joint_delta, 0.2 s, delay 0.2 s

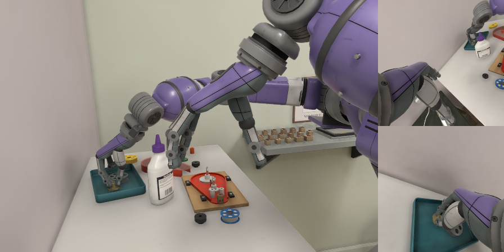R joints 129 16 -102 62 -112 66 -114, 715 -78 925, 0 0 -100, 98 -21 0, 4, tips 15 36 124, 24 55 125, 6 55 126, -10 43 56. L joints -42 105 112 118 91 -89 32, 458 285 1108, 0 0 -100, -98 20 0, 96, tips 15 12 123, 21 -106 124, 4 -106 125, -13 -107 122. Torso joints 348. Base. Camera 491 721 1261, 1 -97 -23, -100 0 -5

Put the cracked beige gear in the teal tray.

R498501499504496498505496t500509498i499495498m500496498r500500500 B500500500
